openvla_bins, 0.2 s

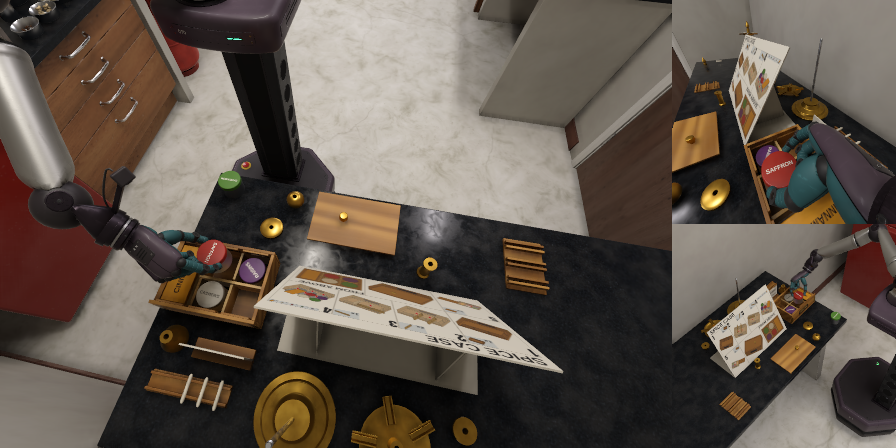R -255 60 604, 49 8 87, 56 74 -38, 35, tips 15 12 124, 15 79 126, 6 45 63, -10 43 56, -22 41 51. Base. Camera 699, 0 -45 -90

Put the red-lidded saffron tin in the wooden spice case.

128 135 142 128 128 128 53 128 128 128 128 128 128 128 128 128 128 128 128 128 128 128 128 128 128
